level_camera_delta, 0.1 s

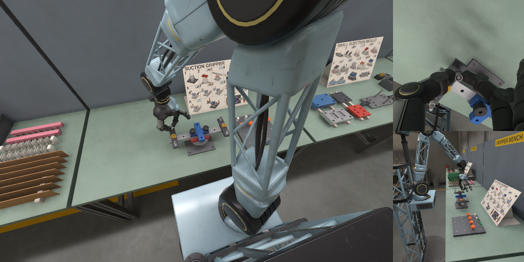R -129 601 471, 5 100 3, 64 -5 76, 8, tips 0 -17 176, 30 106 172, 0 15 178, -30 99 175. Base. Head -17 54. Camera 755, 0 81 59, 100 0 0

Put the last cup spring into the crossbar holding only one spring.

R500506500500500500492t500510496i500502499m500486495r500500500 B500500500
